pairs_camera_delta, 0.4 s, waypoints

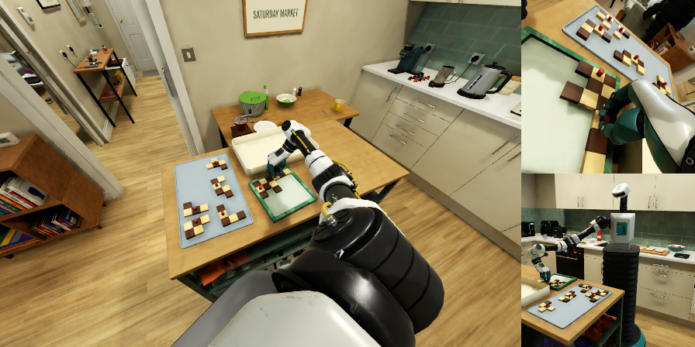R 75 3 848, 0 72 70, -94 23 -24, 5, tips 15 36 124, 24 56 125, 7 56 125, -10 43 56, -22 41 51. Base. Head -44 47. Camera 668, 0 -68 -73

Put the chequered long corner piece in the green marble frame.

position x=-3 y=-2 z=+5 rotation rx=+0.0 ry=+0.4 rz=+0.7 grip=-2 thumb thumb_x=+0 thumb_y=+0 thumb_z=+0 ring ring_x=+0 ring_y=-1 ring_z=+1 little little_x=+1 little_y=+0 little_z=+1 | base forward=+0 left=+0 turn_left=+0.0
